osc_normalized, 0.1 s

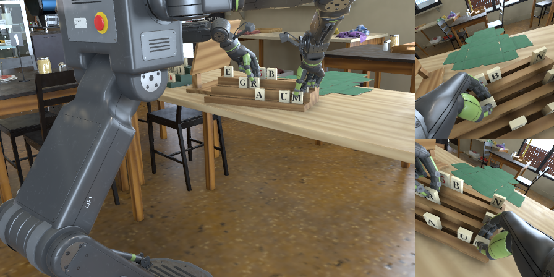R 581 -197 840, -6 34 -94, 98 17 0, 10, tips 15 34 125, 24 60 125, 6 58 126, -10 40 66, -21 39 59. L 604 -3 868, 5 -33 -94, -99 -17 0, 11, tips 15 -33 124, 23 -60 125, 7 -58 126, -10 -41 66, -21 -39 59. Base. Camera -609 -827 1127, 71 63 -32, 65 -76 -4

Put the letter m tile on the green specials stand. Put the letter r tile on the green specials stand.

[0.000, 0.000, 0.000, 0.000, 0.000, 0.000, 0.81, 0.000, 0.000, 0.000, 0.000, -0.008, 0.000, 0.000, 0.000, 0.000, 0.000, 0.000, 0.000, 0.000, 0.000, 0.000, 0.000, 0.000, 0.000, 0.000, 0.000, 0.000, 0.84, 0.000, 0.030, 0.001, 0.000, 0.008, 0.000, 0.000, -0.025, -0.004, 0.000, 0.000, 0.000, 0.000, 0.000, 0.000, 0.000, 0.000, 0.000]
